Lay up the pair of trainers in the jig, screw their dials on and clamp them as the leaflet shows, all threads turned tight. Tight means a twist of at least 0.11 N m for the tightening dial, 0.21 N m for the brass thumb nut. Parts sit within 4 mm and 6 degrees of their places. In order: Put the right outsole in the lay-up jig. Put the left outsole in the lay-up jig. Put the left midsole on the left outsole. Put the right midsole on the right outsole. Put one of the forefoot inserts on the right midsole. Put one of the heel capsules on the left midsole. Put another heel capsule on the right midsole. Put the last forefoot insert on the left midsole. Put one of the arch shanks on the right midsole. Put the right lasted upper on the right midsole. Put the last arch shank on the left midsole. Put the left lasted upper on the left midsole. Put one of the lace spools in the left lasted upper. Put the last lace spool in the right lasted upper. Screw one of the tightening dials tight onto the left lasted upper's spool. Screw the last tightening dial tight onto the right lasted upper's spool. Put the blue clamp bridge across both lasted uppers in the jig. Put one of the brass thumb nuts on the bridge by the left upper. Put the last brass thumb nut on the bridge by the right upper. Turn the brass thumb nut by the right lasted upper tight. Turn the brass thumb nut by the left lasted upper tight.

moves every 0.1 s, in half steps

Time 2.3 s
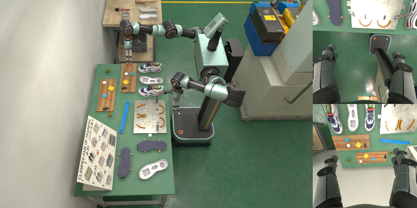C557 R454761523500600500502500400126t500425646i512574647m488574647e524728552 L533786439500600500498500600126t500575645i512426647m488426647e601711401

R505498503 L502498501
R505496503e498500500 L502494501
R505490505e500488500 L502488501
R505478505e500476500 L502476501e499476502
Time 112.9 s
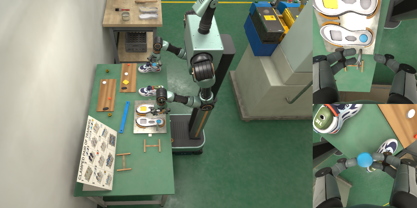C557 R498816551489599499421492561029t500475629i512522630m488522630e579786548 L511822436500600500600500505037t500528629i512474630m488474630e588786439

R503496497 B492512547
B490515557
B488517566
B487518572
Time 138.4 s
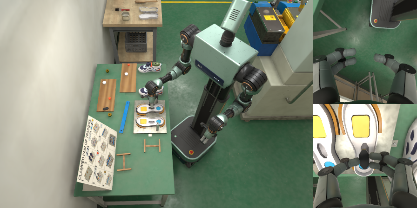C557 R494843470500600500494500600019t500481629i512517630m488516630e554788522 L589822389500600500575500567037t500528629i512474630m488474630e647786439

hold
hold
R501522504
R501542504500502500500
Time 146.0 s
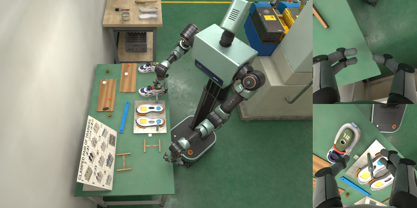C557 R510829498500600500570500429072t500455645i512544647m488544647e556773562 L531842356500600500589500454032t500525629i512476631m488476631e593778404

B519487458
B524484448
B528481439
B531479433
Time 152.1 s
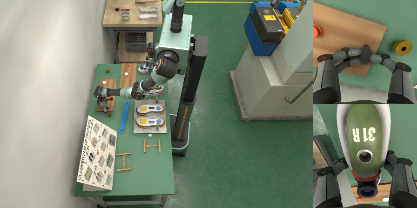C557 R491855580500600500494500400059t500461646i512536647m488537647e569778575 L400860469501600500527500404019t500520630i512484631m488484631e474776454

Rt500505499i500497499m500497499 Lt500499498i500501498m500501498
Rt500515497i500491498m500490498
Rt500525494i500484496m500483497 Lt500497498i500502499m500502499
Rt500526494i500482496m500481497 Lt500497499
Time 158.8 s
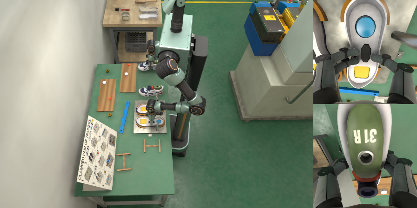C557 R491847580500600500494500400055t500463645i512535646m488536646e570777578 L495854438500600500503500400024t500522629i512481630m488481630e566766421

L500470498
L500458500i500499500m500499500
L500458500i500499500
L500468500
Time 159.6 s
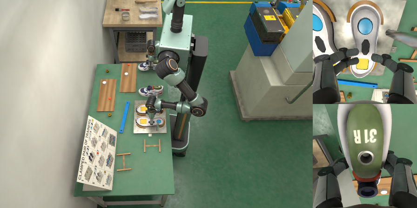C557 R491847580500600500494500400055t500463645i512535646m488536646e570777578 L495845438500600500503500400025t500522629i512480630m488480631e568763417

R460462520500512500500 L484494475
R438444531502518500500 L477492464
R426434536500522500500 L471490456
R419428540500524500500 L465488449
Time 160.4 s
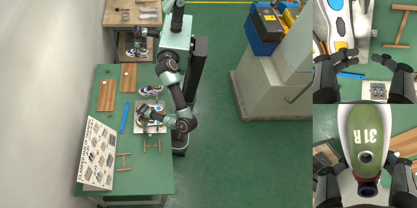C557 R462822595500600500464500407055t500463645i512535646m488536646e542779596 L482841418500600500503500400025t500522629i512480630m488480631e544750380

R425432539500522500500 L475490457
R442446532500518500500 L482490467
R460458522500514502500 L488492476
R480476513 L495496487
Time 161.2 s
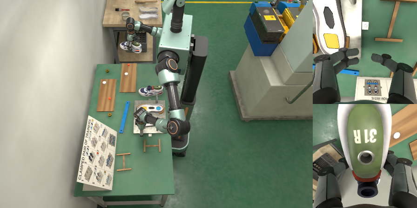C557 R450812602500600500453500412055t500463645i512535646m488536646e526777600 L478839412500600500503500400025t500522629i512480630m488480631e531739370

hold
B499502501
B494506505
L504498499 B488512511
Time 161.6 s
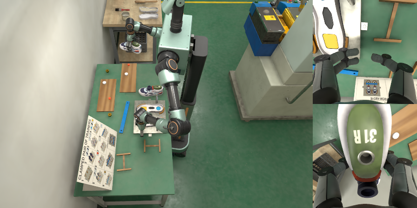C557 R449812600500600500453500412055t500463645i512535646m488536646e526777599 L479839410500600500504500400025t500522629i512480630m488480631e533739369

B481519518
B474526524
B468532529
B462537534
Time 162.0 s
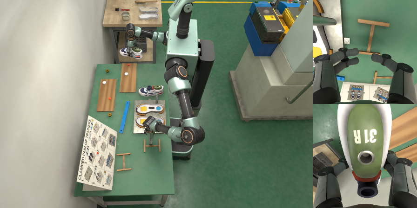C557 R452812579500600500460500408055t500463645i512535646m488536646e528777587 L496839393500600500511500401025t500522629i512480630m488480631e550739357

B459540538
B455544541
B451547544
B449549546
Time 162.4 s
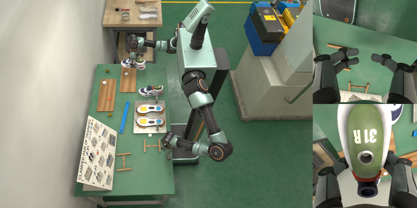C557 R460812547500600500471500404055t500463645i512535646m488536646e534777564 L526839367500600500523500403025t500522629i512480630m488480631e582739339

B447550548
B447551548
B449548546
B450548546
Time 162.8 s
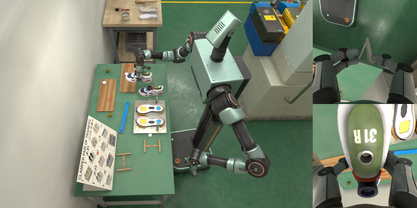C557 R474811511500600500485500401055t500463645i512535646m488536646e544777539 L564839342500600500537500407025t500522629i512480630m488480631e623739323

B452546544
B457542539
B460539537
B465534532
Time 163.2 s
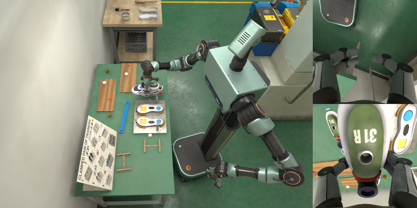C557 R488811484500600500496500400055t500463645i512535646m488536646e555777519 L597839326500600500547500412025t500522629i512480630m488480631e659739313

B471529527
L499498504500500500500 B477523522
B483517516
B490510509
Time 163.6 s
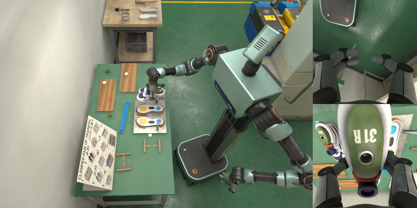C557 R497811471499600500502500400055t500463645i512535646m488536646e563777508 L615839319499600500552501415025t500522629i512480630m488480631e680739310

hold
hold
hold
hold
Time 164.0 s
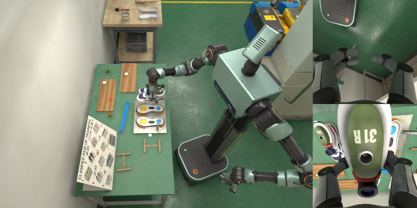C557 R496812471500600500502500400055t500463645i512535646m488536646e563777507 L614839320500600500552500415025t500522629i512480630m488480631e682739310

hold
hold
hold
hold
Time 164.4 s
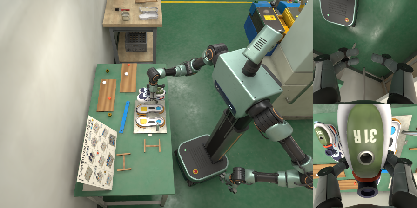C557 R497812471499600500502500400055t500463645i512535646m488536646e563777507 L615839319500600500552500415025t500522629i512480630m488480631e682739310

hold
R498528500
R498562499
R498594499
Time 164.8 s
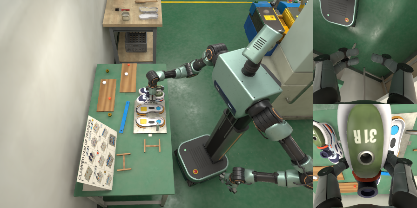C557 R496821470500600500502500400055t500463645i512535646m488536646e565779505 L615839320500600500552500415025t500522629i512480630m488480631e682739310

R495602497
R497594497
R498568499
R498536500500500500500
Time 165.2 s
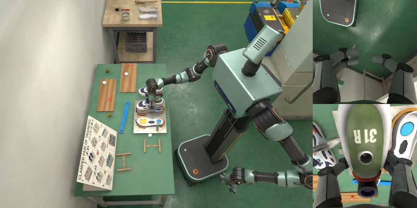C557 R495839470500600500502500400055t500463645i512535646m488536646e569782498 L615839319500600500552500415025t500522629i512480630m488480631e682739310

hold
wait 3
R502496501
hold
hold
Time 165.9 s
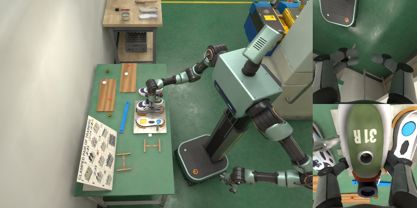C557 R495839470500600500502500400055t500463645i512535646m488536646e569782498 L615839320500600500552500415025t500522629i512480630m488480631e682739310

R502496501
hold
hold
hold
R502494501
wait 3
R504512499499498502500
R503528497497498503500
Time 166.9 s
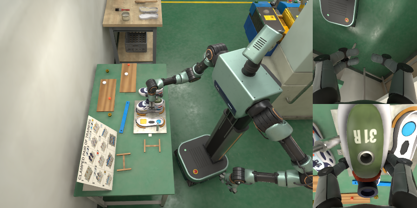C557 R495840470500600500503500400055t500463645i512535646m488536646e569782498 L615839320500600500552500415025t500522629i512480630m488480631e682739310

R504530499
R502520500
R502516501
R502514500
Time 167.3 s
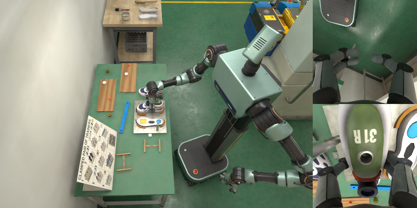C557 R495846469499600498503499400055t500463645i512535646m488536646e570783497 L615839320500600500552500415025t500522629i512480630m488480631e682739310

hold
hold
R502500501
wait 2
R502502501t500513498i500490499m500490499
Rt500500499i500499500m500499500
Rt500498500i500501500m500501500
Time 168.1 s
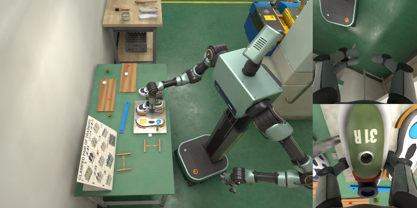C557 R495847469499600499503499400057t500462645i512536647m488536647e570783496 L615839319500600500552500415025t500522629i512480630m488480631e682739310

Rt500498500i500503500m500503500
Rt500497500i500504500m500504500
Rt500496500i500505500m500505500
Rm500503500
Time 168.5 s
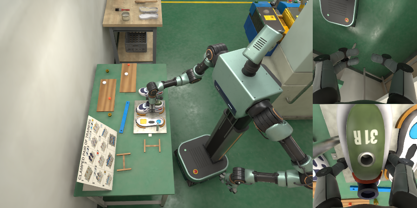C557 R495848469499600498503499400064t500459645i512539647m488540647e571783496 L615839319500600500552500415025t500522629i512480630m488480631e682739310

hold
hold
hold
R500470502
R500442502
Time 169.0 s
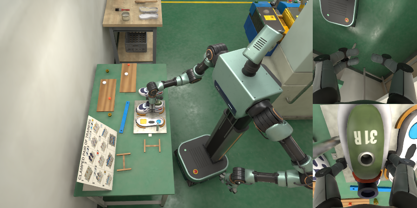C557 R495846469499600498503498400068t500457645i512541647m488541647e570783497 L615839319500600500552500415025t500522629i512480630m488480631e682739310

R502426501
R503426505
R502418518
R501414539
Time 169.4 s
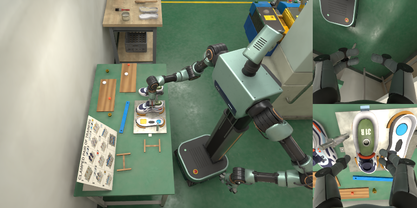C557 R495832470499600498503498400068t500457645i512542647m488541647e568780503 L615839319500600500552500415025t500522629i512480630m488480631e682739310

R502422569502498500500
R505436598501498498500
R505470614
R504506620500498498500
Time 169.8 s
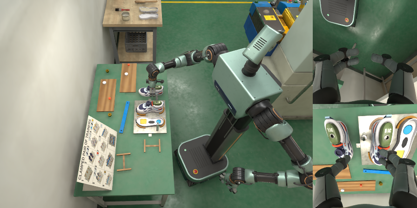C557 R495818488499600500504500400068t500457645i512542647m488541647e565765527 L615839319500600500552500415025t500522629i512480630m488480631e682739310

R505542614
R503564598
R504566575
R502552551
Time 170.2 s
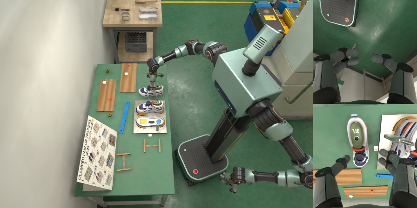C557 R496829509500600499505499400068t500457645i512542647m488541647e568754538 L615839320500600500552500415025t500522629i512480630m488480631e682739310

R502528524502498501500
hold
R502500501
hold
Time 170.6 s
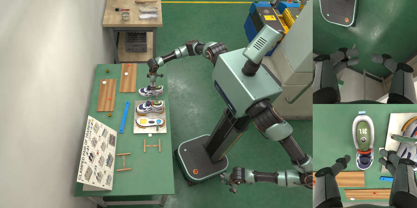C557 R496833512500600500506500400068t500457645i512542647m488541647e569755538 L615839320500600500552500415025t500522629i512480630m488480631e682739310

hold
R500528502500502500500t500498500i500502500m500502500
R500562502500502498500
R502586500i500502500m500502500
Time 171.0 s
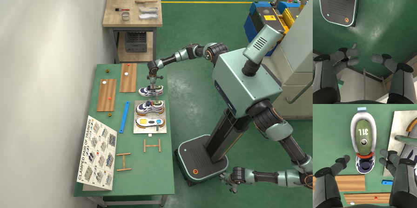C557 R496841513501600500505500400071t500455645i512543647m488543647e570760534 L615839320500600500552500415025t500522629i512480630m488480631e682739310

R501586498
R501570498
R502548500
R502524501
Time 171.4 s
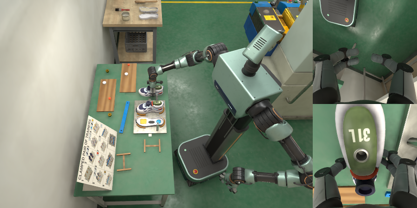C557 R496855512501600500505500400071t500455645i512543647m488543647e570769524 L615839320500600500552500415025t500522629i512480630m488480631e682739310

hold
hold
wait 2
Rt500506500i500495500m500495500
hold
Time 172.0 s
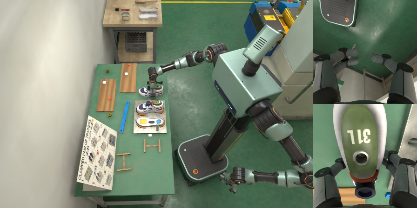C557 R496855512500600500505500400070t500456645i512543647m488543647e570769523 L615839320500600500552500415025t500522629i512480630m488480631e682739310

Ri500495500m500495500
Rt500505500i500495500m500499500
Rt500505500i500495500m500501500
Ri500499500
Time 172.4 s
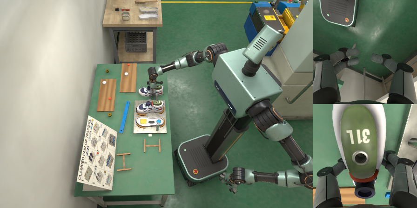C557 R496855512500600500505500400060t500463645i512538647m488540647e570769523 L615839320500600500552500415025t500522629i512480630m488480631e682739310

Rt500505501i500501500
Rt500501501
Rt500508499i500492499m500493499
Rt500516496i500484497m500485498
Rt500524493i500478496m500480497
hold
Rt500524493i500478496m500480497
